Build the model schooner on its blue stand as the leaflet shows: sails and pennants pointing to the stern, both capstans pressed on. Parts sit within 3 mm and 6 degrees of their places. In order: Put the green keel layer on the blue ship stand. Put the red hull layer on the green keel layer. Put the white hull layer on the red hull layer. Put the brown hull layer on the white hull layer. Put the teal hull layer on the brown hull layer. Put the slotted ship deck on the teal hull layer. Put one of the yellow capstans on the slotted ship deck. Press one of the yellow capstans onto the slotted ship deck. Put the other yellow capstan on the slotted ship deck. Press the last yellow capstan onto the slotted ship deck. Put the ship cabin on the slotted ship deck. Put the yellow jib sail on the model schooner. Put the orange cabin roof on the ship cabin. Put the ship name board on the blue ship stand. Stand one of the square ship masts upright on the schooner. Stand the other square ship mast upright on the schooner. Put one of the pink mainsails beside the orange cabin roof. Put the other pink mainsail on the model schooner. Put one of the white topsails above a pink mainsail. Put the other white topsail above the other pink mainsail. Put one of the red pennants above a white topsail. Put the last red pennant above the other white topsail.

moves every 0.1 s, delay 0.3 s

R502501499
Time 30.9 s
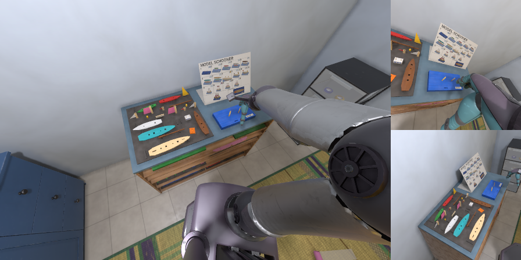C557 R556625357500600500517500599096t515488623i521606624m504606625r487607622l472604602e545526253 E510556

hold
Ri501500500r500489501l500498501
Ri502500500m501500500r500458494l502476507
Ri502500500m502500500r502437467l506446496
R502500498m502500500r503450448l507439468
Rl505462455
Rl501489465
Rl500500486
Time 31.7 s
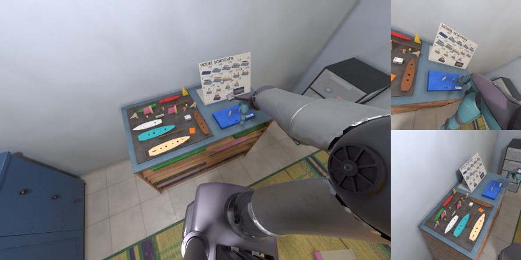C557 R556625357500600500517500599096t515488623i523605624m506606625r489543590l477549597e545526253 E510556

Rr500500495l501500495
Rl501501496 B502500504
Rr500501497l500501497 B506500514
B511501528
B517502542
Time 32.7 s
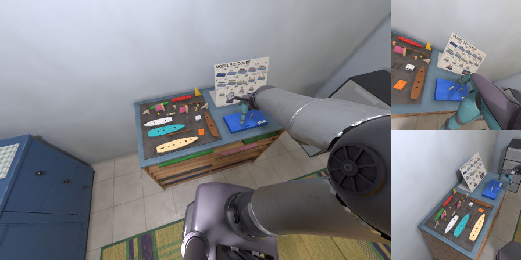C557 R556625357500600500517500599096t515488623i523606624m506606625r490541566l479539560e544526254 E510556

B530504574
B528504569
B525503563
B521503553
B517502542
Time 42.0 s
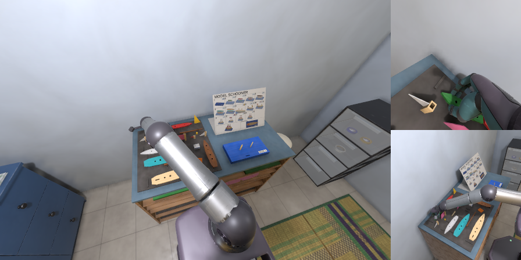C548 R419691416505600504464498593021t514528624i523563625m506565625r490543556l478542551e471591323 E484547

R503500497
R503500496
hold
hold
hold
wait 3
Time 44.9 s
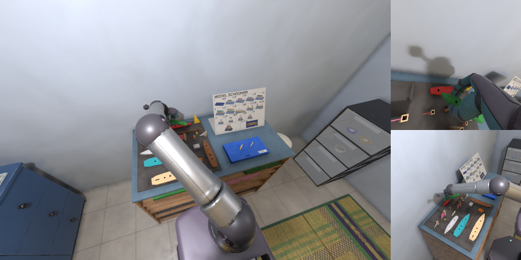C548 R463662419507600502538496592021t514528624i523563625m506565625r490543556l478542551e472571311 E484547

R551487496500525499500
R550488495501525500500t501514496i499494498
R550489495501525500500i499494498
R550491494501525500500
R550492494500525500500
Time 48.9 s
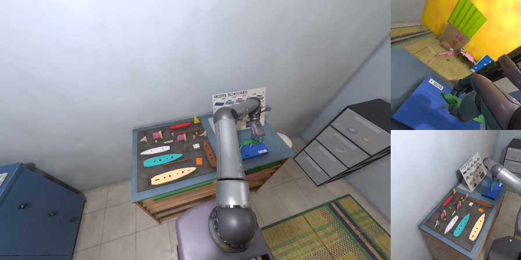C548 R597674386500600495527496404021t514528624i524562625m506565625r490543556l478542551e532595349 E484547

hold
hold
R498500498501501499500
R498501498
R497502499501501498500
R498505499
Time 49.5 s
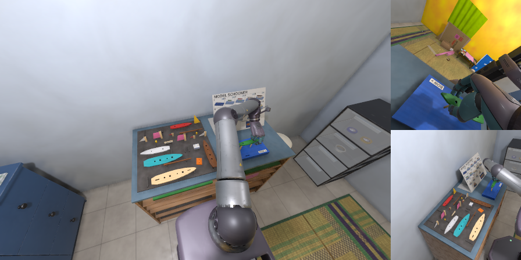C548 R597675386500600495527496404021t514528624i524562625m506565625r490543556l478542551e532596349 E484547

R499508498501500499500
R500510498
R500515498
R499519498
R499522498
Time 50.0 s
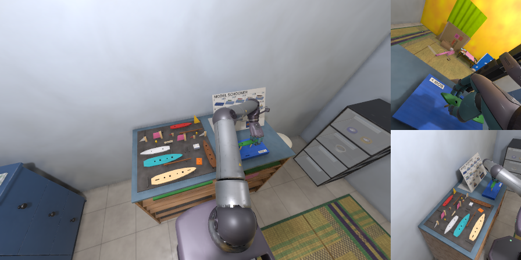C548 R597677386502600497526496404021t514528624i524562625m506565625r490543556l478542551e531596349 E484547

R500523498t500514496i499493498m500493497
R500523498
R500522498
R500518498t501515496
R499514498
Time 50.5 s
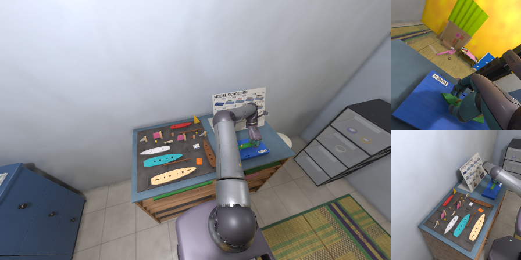C548 R597685386502600497527496404021t514527624i524562625m506565625r490543556l478542551e532601350 E484547

hold
R499504498
hold
Rt502517495i499492497m500491497
Rt502520494i499491497m500490496
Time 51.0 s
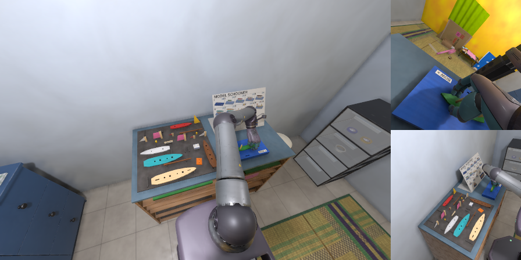C548 R597690386502600497526497404021t514528624i524562625m506565625r490543556l478542551e532604350 E484547

Rt502522494i498490497m499489496
Rt502517496i499492498m499492497
R500501498t500506499i500497499m500497499
Rt500498500i500501500m500501500
R500499498t500496500i500503500m500503500
R500497498t500494500i500505500m500505500
R499493498t501494500i500508500m500506500r500498504l500498504
R499489498i500506500m500503500r500499503l500499503
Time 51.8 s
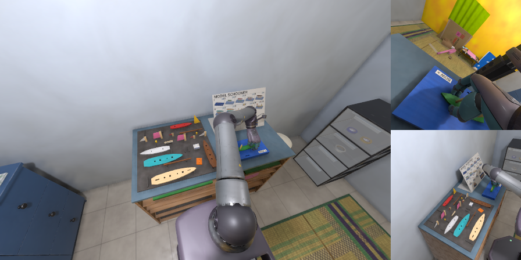C548 R597690386502600497526497404024t514526624i524564625m506567625r490543556l478542551e533604350 E484547

R499487498t501499500m500501500r500498507l501498506
R500487498r500500504l501500503
R500491498r500500504l500500503
Rr500500502l500500502
Rr500500502
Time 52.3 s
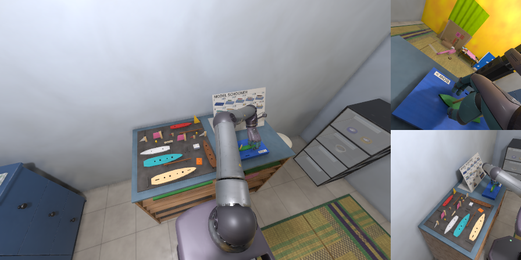C548 R596686386502600497527497404035t515521624i524571625m506572625r490541562l479540556e532601350 E484547

hold
Rr500499501l501500501
Rr500499501
Rr500499501
hold
R499500498
R498500498
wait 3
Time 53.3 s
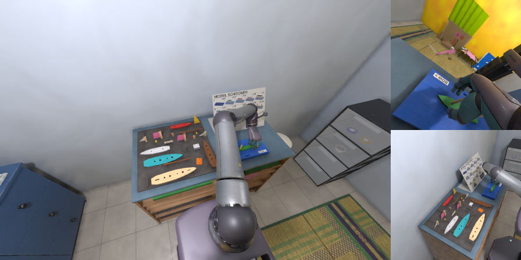C548 R596685386502600497526496404035t515521624i524571625m506572625r490540566l479540559e532601350 E484547

hold
R500490497t500495500i500506500m500506500
R499480498
R495465500e496493499
R487457503
R471467509
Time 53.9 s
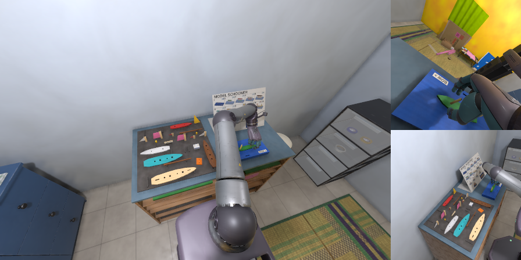C548 R596683386501600497526496404043t515518624i524576625m507576625r490540566l479540559e531599349 E484547

R455482515
R444498519
R439506522
R437509522
R437510521
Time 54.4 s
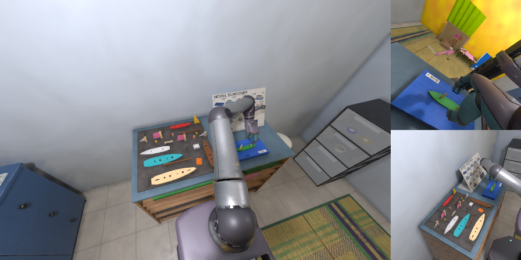C548 R585672391502600497526497404046t514517624i524577625m507578625r490540566l479540559e524594348 E484547

R438510520
R442510519
R451509516
R462507511
R476504505
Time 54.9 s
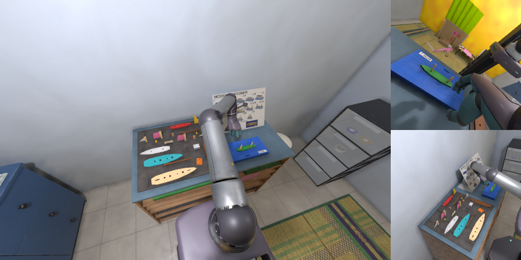C548 R561676400502600497527496404046t514517624i524577625m507578625r490540566l479540559e515598348 E484547

R488502501
hold
hold
hold
hold
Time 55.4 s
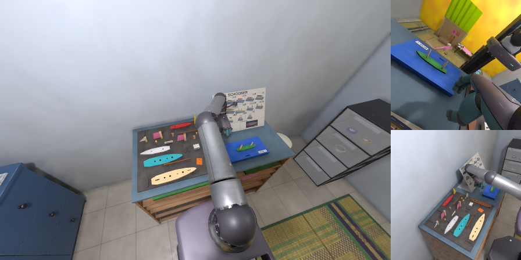C548 R550678403502600497526496404046t514517624i524577625m507578625r490540566l479540559e513601348 E484547

hold
R501500498
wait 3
R497501499500496500500
R493501501500492500500
R486501503500485500500
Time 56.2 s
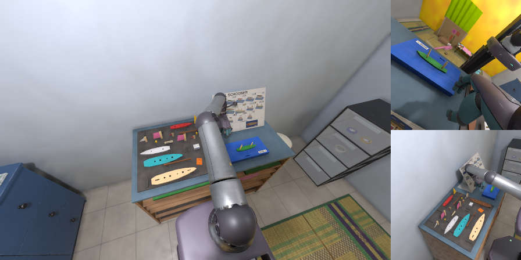C548 R551678403502600497526496404046t514517624i524577625m507578625r490540566l479540559e514601348 E484547

R481500504500480500500
R478500506500477500500
R476500507500475500500
R476501507500474500500
R476501507500474500500
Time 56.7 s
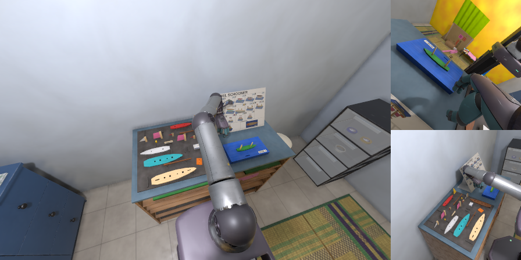C548 R545678406502600497544496410046t514517624i524577625m507578625r490540566l479540559e507600347 E484547

R476500507500474500500
R476500507500474500500
R476500507500474500500e479510493
R477501507501474500500
R477501507501474500500
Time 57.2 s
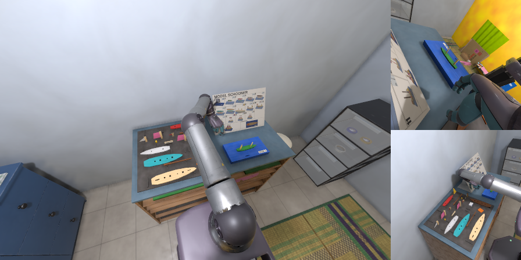C548 R536678409503600497573496431046t514517624i524577625m507578625r490540566l479540559e497599342 E484547

R476501507501474500500
R476500508500474500500
R476500508500474500500
R477501508500474500500
R477501507500474500500
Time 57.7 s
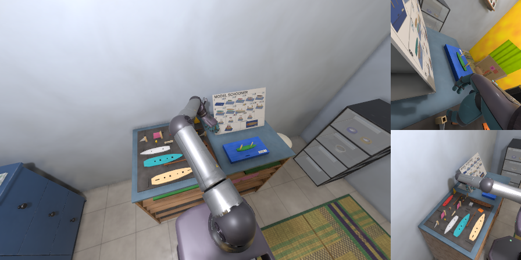C548 R526678413503600499592497461046t514517624i524577625m507578625r490540566l479540559e486596337 E484547

R477501507500474500500
R476500507500474500500
R476501508500474500500
R477501508501474500500
R477501508501474500500
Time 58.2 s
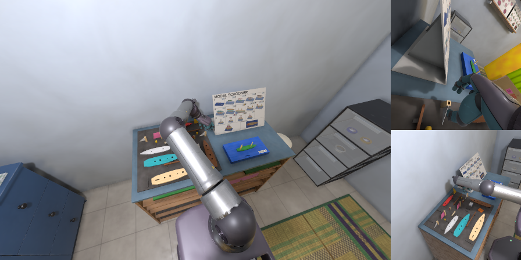C548 R517678417503600499600497496046t514517624i524577625m507578625r490540566l479540559e479593331 E484547

R477500508501474500500
R477500507500474500500
R477501508500474500500
R477501508500474500500
R478500508500474500500
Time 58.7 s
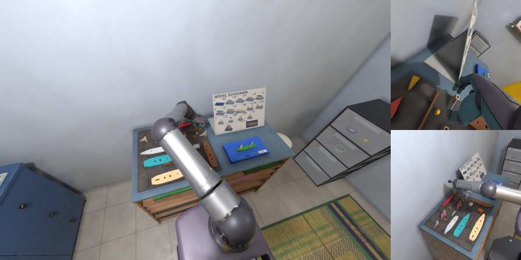C548 R507679421504600501595496531046t514517624i524577625m507578625r490540566l479540559e475589326 E484547

R477500507500474500500
R477500508500474500500
R477500508501474501500
R477501508500474501500
R478501508500474501500
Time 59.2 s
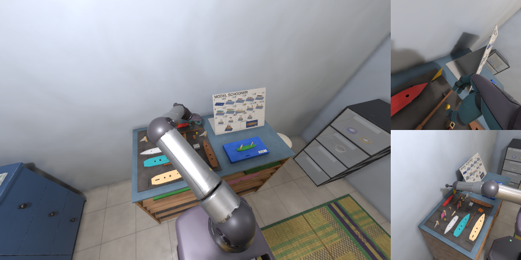C548 R497679424503600501578497562046t514517624i524577625m507578625r490540566l479540559e474585323 E484547

R477500508500474500500
R477501508501474500500
R477500508501474500500
R477500508500474501500
R478500508500474501500
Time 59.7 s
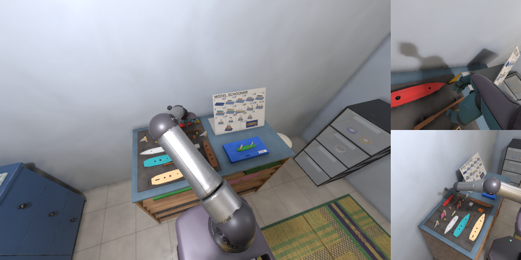C548 R488679428502600502552497586046t514517624i524577625m507578625r490540566l479540559e476581323 E484547

R477500508500474501500
R477500508501474500500
R477501508500474500500
R477500508500474501500
R477500508500474501500
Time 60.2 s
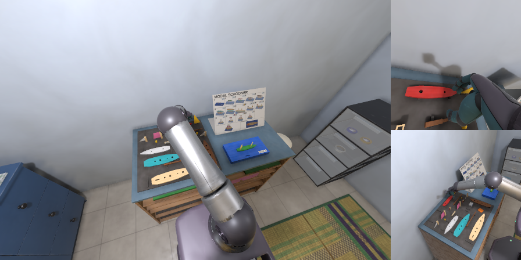C548 R478680432501600502519498598046t514517624i524577625m507578625r490540566l479540559e484577327 E484547

R478501508500475501500
R480506507501477501500
R484512506501481501500
R490516504501487501500
R495518501
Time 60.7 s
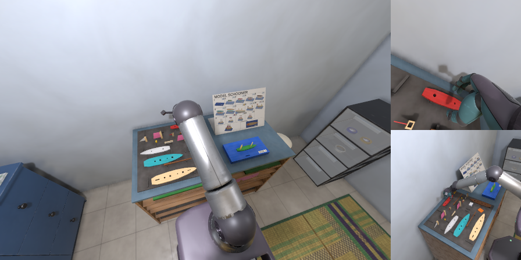C548 R469680435500600502484498599046t514517624i524577625m507578625r490540566l479540559e497577335 E484547

R498515499
R499511498
R500507498
R501504498
hold
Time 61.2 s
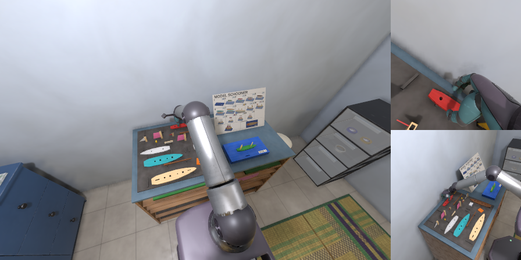C548 R466686436500600503473497596046t514517624i524577625m507578625r490540566l479540559e502582339 E484547

hold
hold
hold
hold
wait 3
R501506498
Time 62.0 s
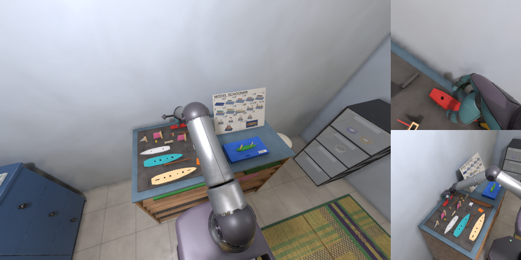C548 R466687436499600503473497596046t514517624i524577625m507578625r490540566l479540559e502582339 E484547

R502512498499500500500
R502517498
R502518499
R501514499
R501511499
hold
R501503498
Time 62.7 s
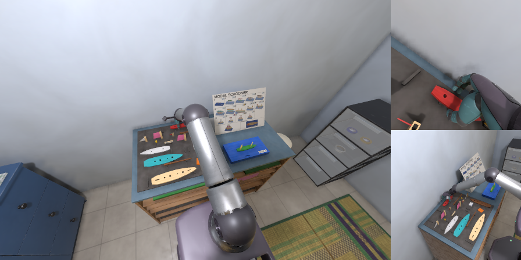C548 R466693436499600502473498596046t514517624i524577625m507578625r490540566l479540559e501586341 E484547

hold
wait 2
Rt501506500i500495500m500494500
Rm500490500
Rt500506500i500495500m500495500
Rt500504500i500496500m500495500
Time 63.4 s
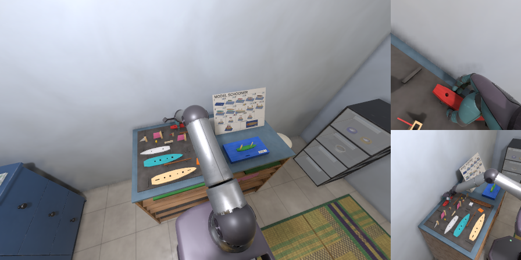C548 R466694436499600502473498596046t514517624i524577625m507578625r490540566l479540559e501587341 E484547

Rt500499500i500496500m499500500
Rt500505499i499498500m500496499
Rt501518496i499494499m500492497r500501498l500500498
Rt503529491i498489497m500487495r500500497
R501498499t503530490i499487496m499485494r500500497l500500497
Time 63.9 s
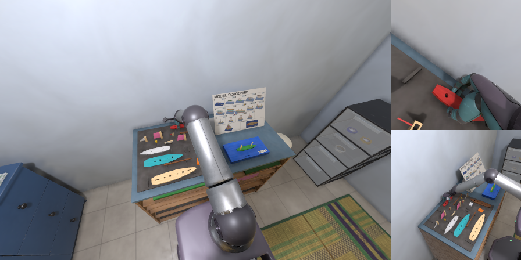C548 R466694436499600502473498596034t515521625i524570625m506571626r490540566l479540559e501587341 E484547

R501489498i498485496m499483494r500500497
R505479497t502528491m499484494r500500497l501501498
R519472490t502527492i499486497m500485495r500500497l501501498
R536471482t501525492i499488497m500486495r500500497l500501498
R550473475t501522493i499490497m500488496l500500498
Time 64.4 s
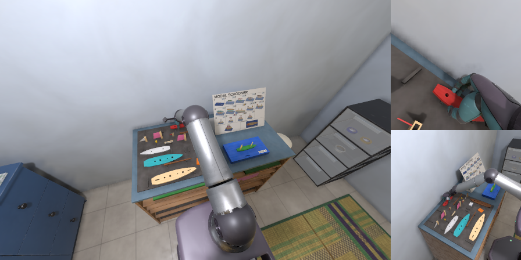C548 R466693436499600502473498596030t516524624i523570625m506570625r490540562l479540556e502585340 E484547

R558476470t501519495i499492498m499490497r500501497l500500498
R561479468t501517495i499493498m499491497l500501498
R563481467t501516496
R563482467r499501499l500501499
R564483467t501520495i499491498m500489496
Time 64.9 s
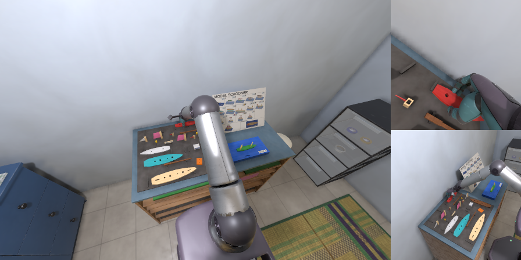C548 R481682429499600502473497596031t515524624i524569625m506570625r490541558l479541553e515569336 E484547

R564484468t501523494i499490498m500488496r499501499
R564485468t501524493r500502499
R564486467
R564487467t502522494
R565489467
